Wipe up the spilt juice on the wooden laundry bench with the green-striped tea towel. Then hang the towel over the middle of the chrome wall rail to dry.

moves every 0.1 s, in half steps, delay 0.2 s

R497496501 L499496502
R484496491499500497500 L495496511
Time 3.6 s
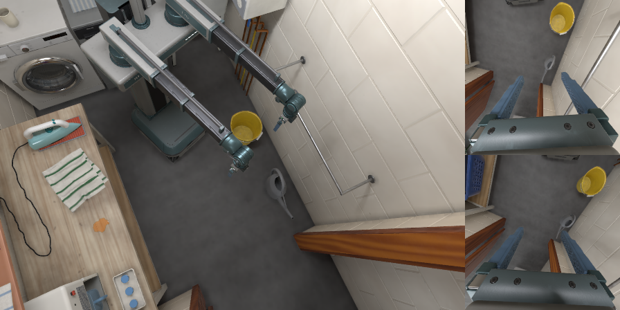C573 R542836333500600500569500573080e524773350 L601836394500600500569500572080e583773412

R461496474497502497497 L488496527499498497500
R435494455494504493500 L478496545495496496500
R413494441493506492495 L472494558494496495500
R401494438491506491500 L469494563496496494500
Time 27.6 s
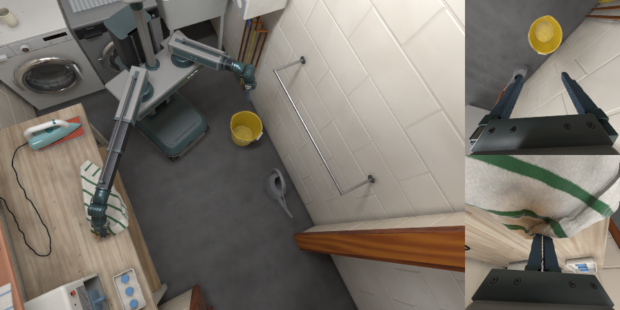C573 R371919255491587452598500482003e381864308 L579925483523597492533500594080e541864496

R460502565504508502500
R462502566504508502500
R462502566
R465502563504506500500
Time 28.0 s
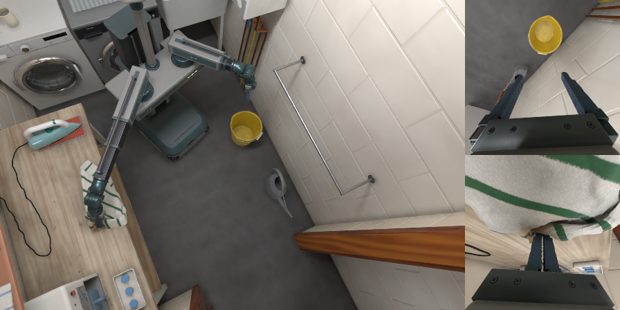C573 R364919268489587453597500477003e377864320 L579925483523597492533500594080e541864496

R467502560504508500500
R473502549
R480502539504504502500
R487502525
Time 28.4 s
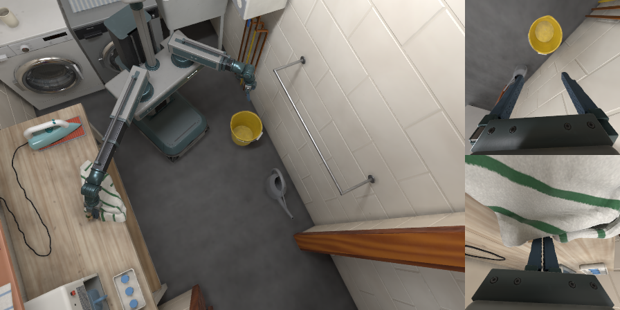C573 R358919280487587453596500473003e373864332 L579925483523597492533500594080e541864496

hold
R492502507503502499500
hold
hold
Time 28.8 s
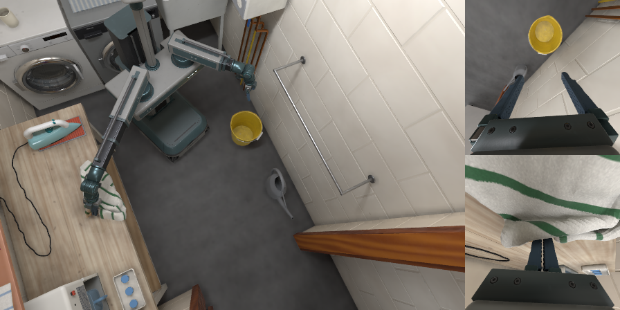C573 R356919283486587453596500472003e372864336 L579925483523597492533500594080e541864496

R495502506
hold
hold
R495498506 L498494499
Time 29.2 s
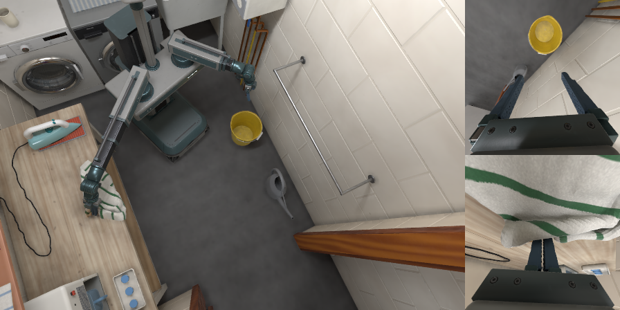C573 R356919283487587453596500472003e372864336 L579925483523597492533500594080e541864496

R495492506e498490499 L498488499e500490500
R496482505e498482499 L499480502e500482500
R497472503e498474499 L501472503e500474500
R498466504e500468500 L501466503e500468500
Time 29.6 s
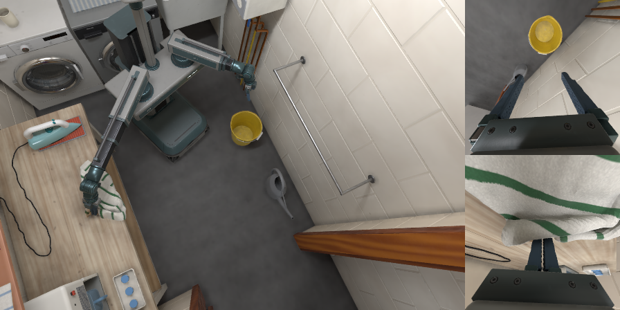C573 R356918284487588454596500472003e372863336 L579924482523597492533500594080e541863496

R499460502e500462500 L500462500e500462500
R499454502e502460501 L499456502e498460499
R499448502e503456503 L499450502e497456501
R501442503e503456508 L499444502e495456502
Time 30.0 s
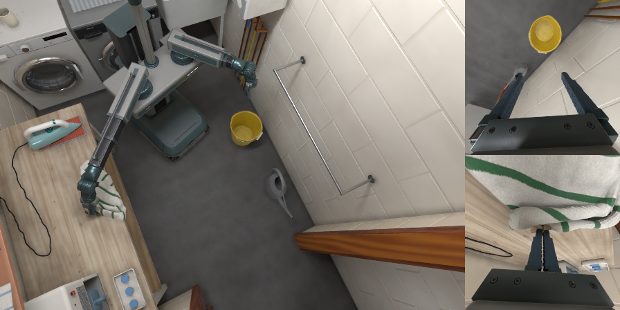C573 R356911284486588454596500472003e371857336 L579916482523597492533500594080e541857496

R501442503e504456506 L500444500e495456502
R499444502e501456503 L500444500e497456501
R499446502e500458500 L501444503e497458501
R499444502e501458503 L501442503e497458501
